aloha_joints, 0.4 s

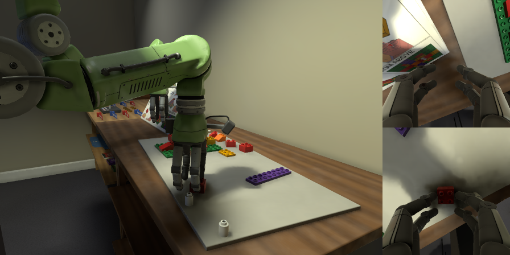R joints -15 -43 68 77 135 127 -87, 367 -122 781, 0 0 -100, -55 -84 0, 35, tips 18 -25 147, 18 26 146, -18 25 147, -18 -25 146. L joints 26 0 27 91 106 164 143, 435 370 825, 0 0 -100, -45 -89 0, 39, tips 18 27 147, 18 -28 147, -18 -27 146, -18 27 147. Torso joints 682. Base. Camera 174 -596 1018, 37 90 -23, 93 -38 0
[0.454, -0.002, 0.467, 1.595, 1.850, 2.861, 2.496, 0.31, 0.018, 0.027, 0.147, 0.018, -0.028, 0.147, -0.018, -0.027, 0.146, -0.018, 0.027, 0.147, -0.257, -0.746, 1.180, 1.341, 2.355, 2.218, -1.520, 0.27, 0.018, -0.025, 0.147, 0.018, 0.026, 0.146, -0.018, 0.025, 0.147, -0.018, -0.025, 0.146, 0.682, 0.000, 0.000, 0.000]

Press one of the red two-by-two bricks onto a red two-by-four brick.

[0.454, -0.002, 0.467, 1.595, 1.850, 2.861, 2.496, 0.31, 0.018, 0.028, 0.147, 0.018, -0.028, 0.147, -0.018, -0.027, 0.146, -0.018, 0.027, 0.147, -0.256, -0.745, 1.172, 1.344, 2.362, 2.208, -1.514, 0.10, 0.018, -0.013, 0.143, 0.018, 0.010, 0.142, -0.018, 0.008, 0.142, -0.018, -0.008, 0.141, 0.682, 0.000, 0.000, 0.000]
